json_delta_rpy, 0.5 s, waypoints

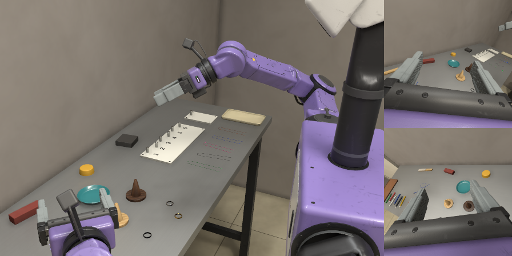R 487 -262 308, 80 38 -47, 30 -92 -24, 82. L 512 147 252, 60 -80 -7, -80 -60 0, 94. Camera 173 667 683, 21 -88 -43, -97 -25 3

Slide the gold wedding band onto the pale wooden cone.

{"right": {"position": {"x": -42.2, "y": 40.1, "z": -99.3}, "rotation": {"roll": -11.3, "pitch": 22.0, "yaw": -2.3}, "grip": 0.68}, "left": {"position": {"x": 0.0, "y": 0.1, "z": 0.0}}}
